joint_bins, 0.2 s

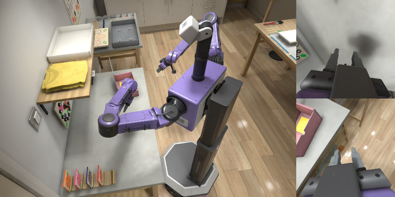R joints 143 47 19 135 -116 -50 111, 480 -241 123, 57 -1 -82, -2 -100 0, 34. L joints 115 60 61 132 -72 -104 29, 432 247 154, 26 26 -93, -92 -23 -32, 41. Torso joints 745. Base. Camera -260 745 1150, 45 -50 -74, -78 -62 -6

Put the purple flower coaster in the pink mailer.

128 128 128 128 128 128 128 91 137 162 116 129 138 112 122 110 128 128 128 128
